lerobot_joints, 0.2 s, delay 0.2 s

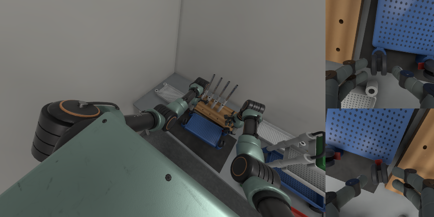R joints 43 -12 47 -9 -90 -15, 623 -119 96, 0 0 -100, 92 40 0, 39, tips 0 -29 145, 12 28 147, -12 28 147. L joints 42 -9 50 -7 -92 13, 621 154 95, 0 0 -100, -99 -13 0, 39, tips 0 28 145, 12 -27 147, -12 -27 147. Torso joints 769. Base. Head 37 55. Camera 113 44 768, 45 35 -82, 61 -79 0
{"right_j1.pos": 43.3, "right_j2.pos": -12.2, "right_j3.pos": 46.7, "right_j4.pos": -8.7, "right_j5.pos": -90.2, "right_j6.pos": -15.3, "right_grip.pos": 31, "right_thumb_x.pos": 0.0, "right_thumb_y.pos": -28.5, "right_thumb_z.pos": 145.4, "right_index_x.pos": 11.5, "right_index_y.pos": 27.6, "right_index_z.pos": 146.6, "right_middle_x.pos": -11.5, "right_middle_y.pos": 28.0, "right_middle_z.pos": 146.8, "left_j1.pos": 41.8, "left_j2.pos": -8.8, "left_j3.pos": 49.9, "left_j4.pos": -6.6, "left_j5.pos": -92.1, "left_j6.pos": 13.0, "left_grip.pos": 31, "left_thumb_x.pos": 0.0, "left_thumb_y.pos": 28.4, "left_thumb_z.pos": 145.2, "left_index_x.pos": 11.5, "left_index_y.pos": -27.5, "left_index_z.pos": 146.7, "left_middle_x.pos": -11.5, "left_middle_y.pos": -27.2, "left_middle_z.pos": 146.6, "t1.pos": 769.1, "forward.pos": 0.0, "left.pos": 0.0, "turn_left.pos": 0.0, "pan.pos": 37.4, "tilt.pos": 55.0}

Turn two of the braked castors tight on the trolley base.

{"right_j1.pos": 44.1, "right_j2.pos": -11.7, "right_j3.pos": 42.1, "right_j4.pos": -8.2, "right_j5.pos": -86.5, "right_j6.pos": -19.4, "right_grip.pos": 20, "right_thumb_x.pos": 0.0, "right_thumb_y.pos": -20.3, "right_thumb_z.pos": 145.4, "right_index_x.pos": 11.5, "right_index_y.pos": 19.6, "right_index_z.pos": 146.7, "right_middle_x.pos": -11.5, "right_middle_y.pos": 19.9, "right_middle_z.pos": 146.8, "left_j1.pos": 42.2, "left_j2.pos": -8.4, "left_j3.pos": 45.9, "left_j4.pos": -5.8, "left_j5.pos": -88.3, "left_j6.pos": 15.7, "left_grip.pos": 21, "left_thumb_x.pos": 0.0, "left_thumb_y.pos": 21.8, "left_thumb_z.pos": 145.2, "left_index_x.pos": 11.5, "left_index_y.pos": -19.5, "left_index_z.pos": 146.7, "left_middle_x.pos": -11.5, "left_middle_y.pos": -19.2, "left_middle_z.pos": 146.6, "t1.pos": 769.1, "forward.pos": 0.0, "left.pos": -0.1, "turn_left.pos": 0.0, "pan.pos": 37.4, "tilt.pos": 55.0}
